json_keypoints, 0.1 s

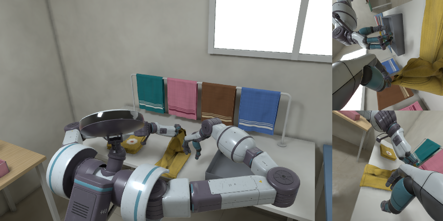R 618 -163 937, 0 1 -100, 36 93 1, 50, tips 22 23 153, 30 93 154, 6 93 154. L 738 -6 1009, 96 -1 -28, 1 100 0, 0, tips 21 -55 153, 30 -67 155, 6 -57 152. Base. Camera -507 -597 1816, 79 42 -44, 44 -90 -4
{"right": {"points": [617.1, -163.8, 1057.3, 605.1, -195.6, 937.1, 630.1, -130.6, 937.6], "thumb": [21.6, 22.9, 153.1], "index": [29.8, 93.0, 154.4], "middle": [5.7, 92.8, 154.5]}, "left": {"points": [622.4, -5.0, 1042.4, 737.8, 3.8, 1009.3, 737.6, -16.2, 1009.2], "thumb": [20.9, -55.2, 152.8], "index": [30.3, -66.8, 155.3], "middle": [5.7, -56.6, 152.4]}, "base": [0.0, 0.0, 0.000]}

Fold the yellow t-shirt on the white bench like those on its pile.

{"right": {"points": [616.0, -163.9, 1058.0, 604.2, -195.6, 937.8, 629.1, -130.7, 938.3], "thumb": [21.5, 23.0, 153.1], "index": [29.8, 93.2, 154.4], "middle": [5.7, 93.1, 154.5]}, "left": {"points": [634.2, -4.8, 1043.3, 749.8, 4.0, 1010.4, 749.5, -16.0, 1010.4], "thumb": [24.8, -80.5, 141.5], "index": [28.9, -48.4, 147.5], "middle": [6.8, -51.8, 149.8]}, "base": [-10.6, 0.0, 0.000]}
